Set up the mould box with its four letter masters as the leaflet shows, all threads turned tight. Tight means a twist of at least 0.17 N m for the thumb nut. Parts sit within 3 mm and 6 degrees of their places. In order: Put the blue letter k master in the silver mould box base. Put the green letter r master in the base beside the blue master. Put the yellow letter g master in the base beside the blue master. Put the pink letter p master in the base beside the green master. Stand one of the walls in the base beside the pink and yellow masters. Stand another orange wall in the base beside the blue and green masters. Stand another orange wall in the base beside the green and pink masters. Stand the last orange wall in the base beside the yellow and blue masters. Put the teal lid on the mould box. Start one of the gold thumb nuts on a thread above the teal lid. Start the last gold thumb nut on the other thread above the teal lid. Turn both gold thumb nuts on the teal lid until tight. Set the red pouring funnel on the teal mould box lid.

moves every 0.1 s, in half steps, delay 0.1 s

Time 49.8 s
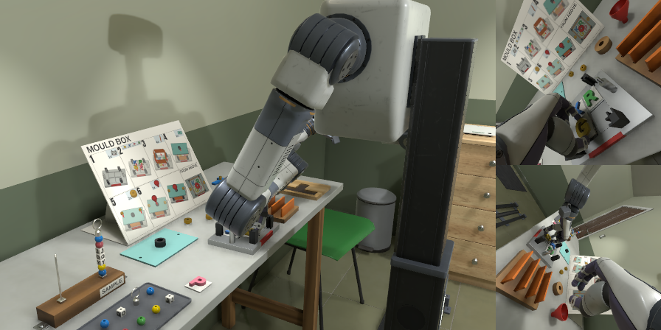C517 R524606599443582501449467421015t515532625i524561625m506562625r490540566l478539560e630576578 L502635533489597478589500455020t515478624i515431625m507455564r490458558l478459552e494585456

hold
L500500498
L501502494502496502500
L501504492
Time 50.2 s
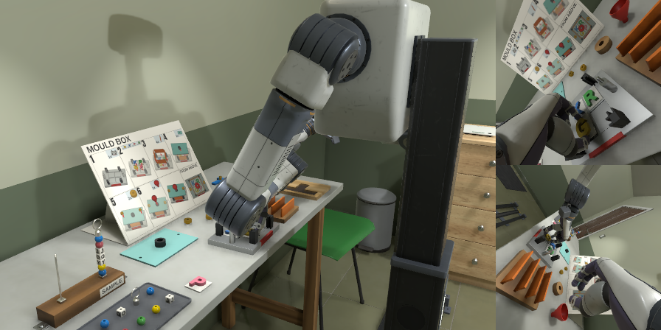C517 R524606599444583501449467421015t515532625i524561625m506562625r490540566l478539560e630576578 L501635532489597479589500455019t515478624i515431625m507456567r490458559l479460554e494585456

L501506494
L500506498
L500508500
hold
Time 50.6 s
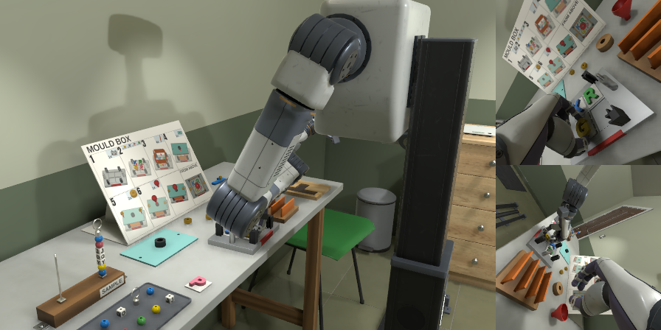C517 R524606599444583501449467421015t515532625i524561625m506562625r490540566l478539560e630576578 L502636531488597479590501457019t515478624i515431625m507456567r490458559l479460554e495586455

L500504500
Lt501493499i501506499
Li501507499m500499499r500500499l500500499
Lt501492499i501508499m500499498r500500498l500499499
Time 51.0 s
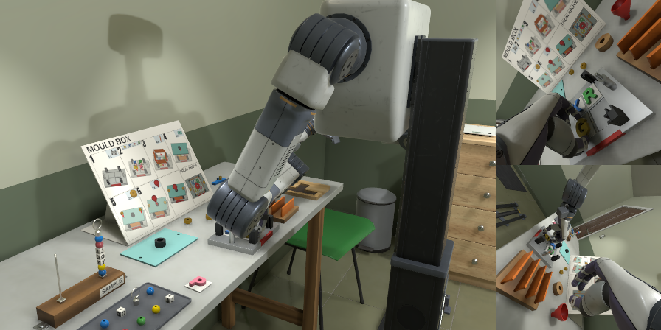C517 R524606599443582501449467421015t515532625i524561625m506562625r490540566l478539560e630576578 L502637532488597479590501457019t515478624i515431625m507456567r490458559l479460554e495586455

L500500500t501491499i501510498r500499498l500499498
Lm500500498r500499498
Lm500500498
Lr499499498l500500499
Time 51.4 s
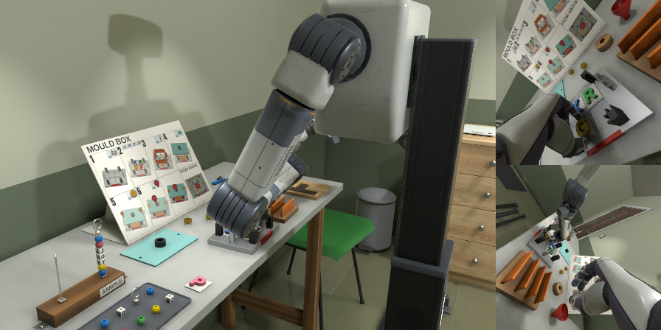C517 R524606599444583501449467421015t515532625i524561625m506562625r490540566l478539560e630576578 L502636532488597479590501457019t515477624i515431626m507455564r490457557l478459552e495586455

Lt501492498i500508498
Lt500497499i500503499r500500499
Lt500501500i500499500m500500501r501501501l500500501
Lt500503500i501497500
Lt500505500i501496500r500500501
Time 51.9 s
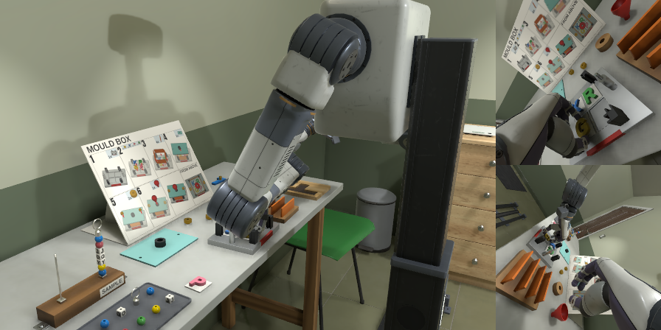C517 R524606599444583501449467421015t515532625i524561625m506562625r490540566l478539560e630576578 L502636532488597479590501456020t515478624i515430625m507455563r490457556l478459551e495586455

Lt500507500i500493500m500501504r500501503l501501502
Lm500500506r500501504l500501503
Lt501503500i500497500m500500506l501502505
Lt501500500m499500506r500502504
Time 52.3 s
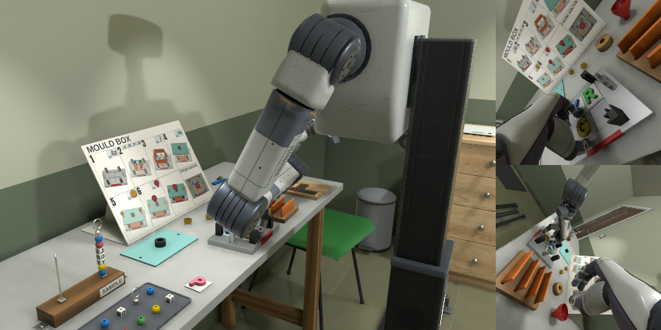C517 R524606599444583501449467421015t515532625i524561625m506562625r490540566l478539560e630576578 L502636532488597479590501456030t514485624i515423625m507456569r491459560l478460554e495586455

L500498500r500502504l501501504
L500494500l500500502
L498470500t500499500m500500501l500500502
L498442500r499499501
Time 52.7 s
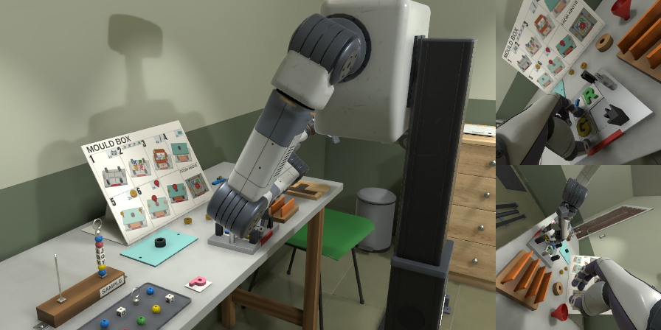C517 R524606599444583501449467421015t515532625i524561625m506562625r490540566l478539560e630576578 L502636532488597479590501456030t515484624i515423625m506456573r491461564l479461558e495586455

L488420482497514492500
L477414459494534481500m500500501r500499501e434464448
L461430439493550473500e414446407
L454452428496558467500r500500501e415432383
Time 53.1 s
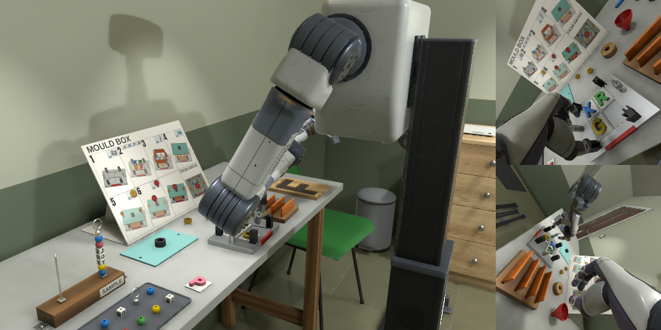C517 R525606599443582501449466421015t515532625i524561625m506562625r490540566l478539560e630576578 L500623528491597478585496448029t515484624i515423625m506456574r490460565l479461560e489583451

L452474424498562464500e427420369
L454484424500564464500
L456490426502562464500
L456498428504562462500
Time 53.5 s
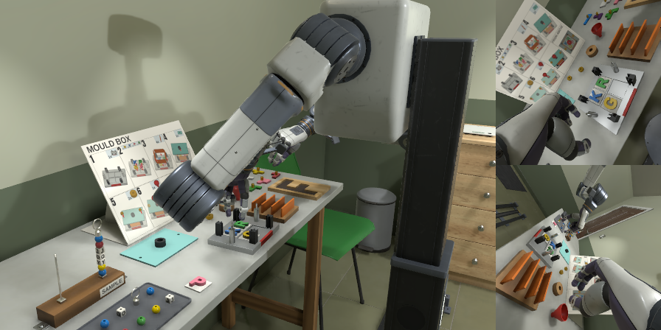C517 R524606599443582501449467421015t515532625i524561625m506562625r490540566l478539560e630576578 L491616514504597477554478419029t515484624i516423625m506456574r490460566l479461560e473568427

L454504428506562462500
L452510426509560461500
L452516426510558463500
L452522426515558461500
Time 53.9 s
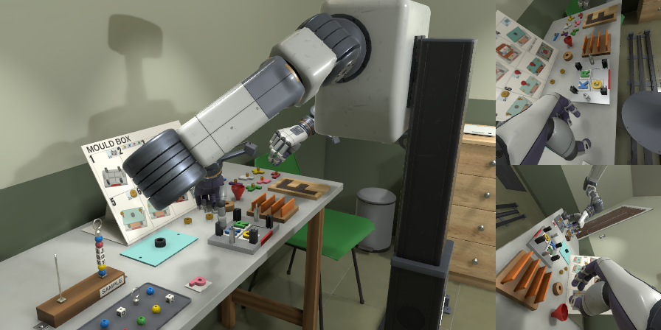C517 R524606599443582501449467421015t515532625i524561625m506562625r490540566l478539560e630576578 L483616500518595475510473404029t515484624i516423625m506456574r490460566l479461560e468550408

L452532428517558462500
L454540430519558462500
L459552437518552466500
L468564446517544472500
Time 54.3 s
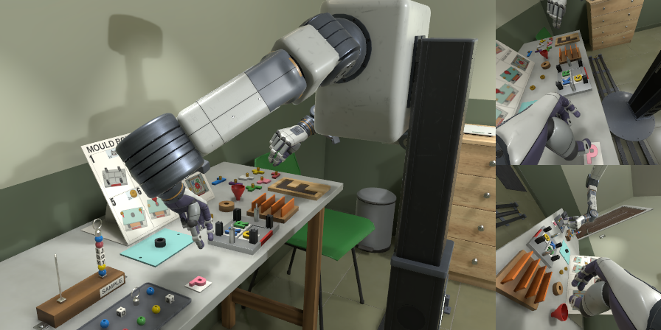C517 R524606599443582501449467421015t515532625i524561625m506562625r490540566l478539560e630576578 L474621485532591474467485407029t515484624i516423625m506456574r490460566l479461560e468545403

L480562465512530481500
L490554481507518491500
L497532494
L500514498500502500500
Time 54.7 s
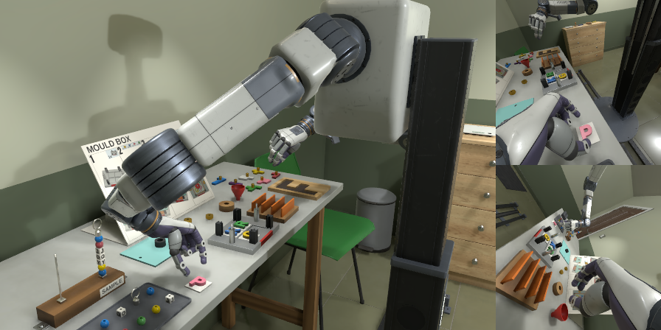C517 R524606599444583501449467421015t515532625i524561625m506562625r490540566l478539560e630576578 L469633478539588475446500416029t515484624i516423625m506456574r490460566l479461560e469552410

hold
hold
hold
L500516500
L500530500
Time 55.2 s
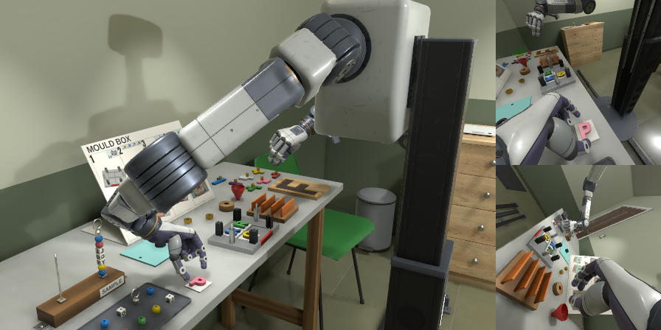C517 R524606599444583501449467421015t515532625i524561625m506562625r490540566l478539560e630576578 L469634477539588474445500416029t515484624i516423625m506456574r490460566l479461560e469553411

L502534498
L500528498
L500518498
hold
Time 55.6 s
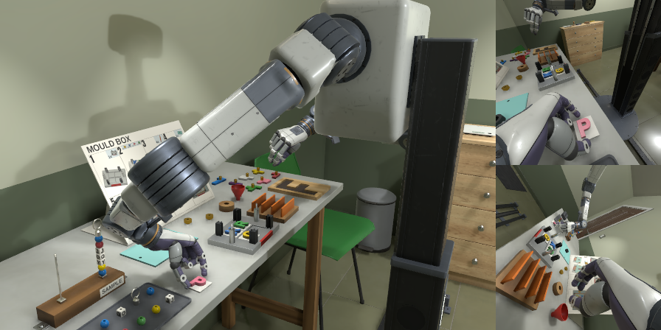C517 R524606599444583501449467421015t515532625i524561625m506562625r490540566l478539560e630576578 L470640477539588474445500416029t515484624i516423625m506456574r490460566l479461560e470556412

L500502500i499500500
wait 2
L500500500t500490500i500505500
L500498500
Lt500496500i500505500
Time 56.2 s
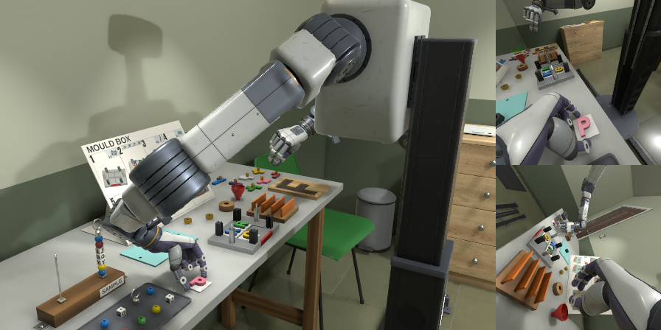C517 R524606599443582501449467421015t515532625i524561625m506562625r490540566l478539560e630576578 L470641477539588474445500416027t516482624i515424625m506456574r490460566l479461560e470556413

Li500501500
Lt499497499i500506499m500500499r500500499l500500499
Lt500491498i501510498m500500497r500500497l501500497
Lt500490498i501511498
L500496500m500500497r500500497
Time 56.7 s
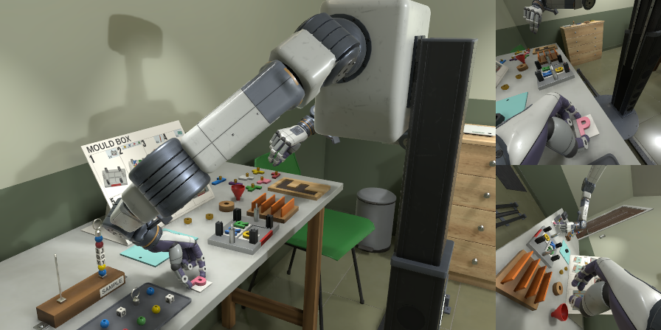C517 R524606599443582501449467421015t515532625i524561625m506562625r490540566l478539560e630576578 L470640477539588474445500416019t515477624i516429625m506456573r490460565l479461559e470556413

L500476500t500495499i500504499m500500497r500500497l501500497
L502450504500498500500t501496500i500503500m500500497
L510420519501484506500m500500497r500499498l500499498e495456459
L524406539501470510500m500500497e500446446
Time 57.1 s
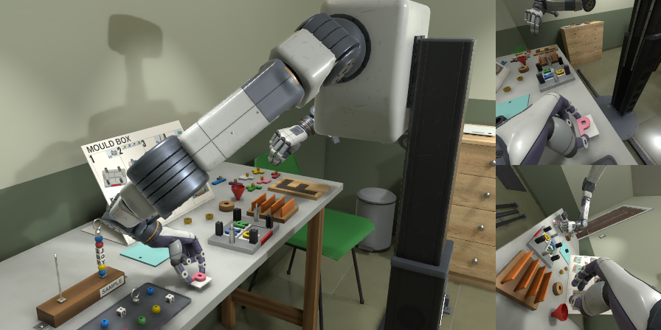C517 R524606599444583501449467421015t515532625i524561625m506562625r490540566l478539560e630576578 L470634478539588475446500416018t515476624i515429625m506456569r490460561l479461555e469552408

L537414561500452514500t500495499i500506499r500499499
L546436574502440516500
L549458580502436514500t500494499i501507499r500499499
L547468580505436513500t500492498i501509498r499499498l500499499
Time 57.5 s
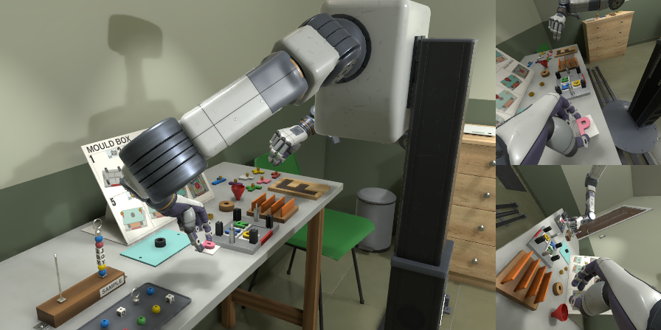C517 R524606599443582501449467421015t515532625i524561625m506562625r490540566l478539560e630576578 L476620488536592485471496404018t515476624i515429625m506456566r490459560l479460554e470545401

L545480578505438509500t500490498i501510498m500499498l500499498e517520496
L546486576505438507500t500489498i501511498r500499498e528546503
L548492576506438503500t501488498m500499498r500499498l500499498e539572515
L549496580508434501500m500500498e555598527
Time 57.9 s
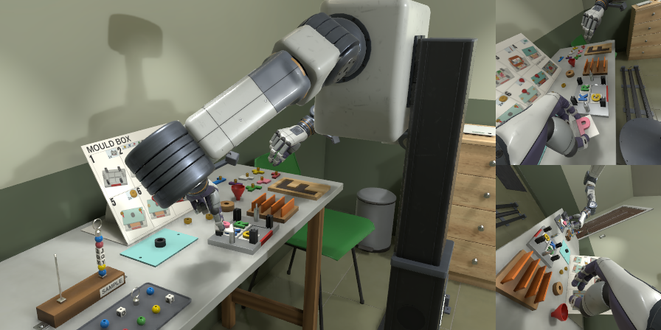C517 R524606599444583501449467421015t515532625i524561625m506562625r490540566l478539560e630576578 L485615504532595502513498401018t515476624i515430625m506455565r490458558l478459553e473548399

L549502584508430499500i502512497e576616541
L546508586508428497500r500499499e598628556
L546516586509428493500
L547528582509430489500
